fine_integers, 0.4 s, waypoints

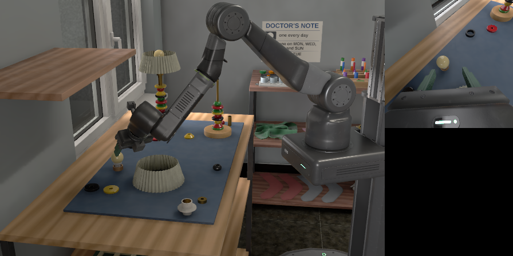R 711 -135 94, 21 -67 -71, -95 -30 1, 66. Base. Camera 838 1338 699, -22 -91 -34, -97 24 -2
71116,-13520,9420,20561,-15002,8419,6588,0,0,0

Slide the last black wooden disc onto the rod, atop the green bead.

84103,-5469,5565,22310,-13229,9242,6588,-20,-8,0
